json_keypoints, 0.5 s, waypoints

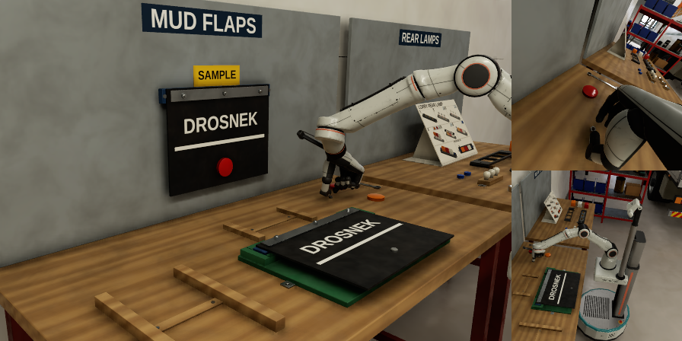R 780 46 13, 22 -2 -98, 2 -100 2, 11, tips 24 44 155, 25 90 157, 9 62 105, -14 57 94, -30 55 85. Base. Camera -100 1319 460, 68 -70 -23, -71 -70 1
{"arm": {"points": [753.9, 47.6, 129.7, 779.7, 60.9, 12.2, 780.4, 30.2, 12.9], "thumb": [24.4, 44.0, 155.0], "index": [25.1, 89.9, 157.1], "middle": [9.0, 62.2, 105.3], "ring": [-13.8, 56.7, 93.6], "little": [-30.1, 55.3, 84.7]}, "base": [0.0, 0.0, 0.000]}

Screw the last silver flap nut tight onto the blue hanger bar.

{"arm": {"points": [761.2, 43.3, 122.6, 787.7, 57.1, 5.4, 788.6, 26.7, 6.0], "thumb": [24.5, 43.9, 154.9], "index": [25.0, 89.9, 157.0], "middle": [8.9, 62.2, 105.4], "ring": [-13.8, 56.9, 93.7], "little": [-30.2, 55.8, 84.2]}}
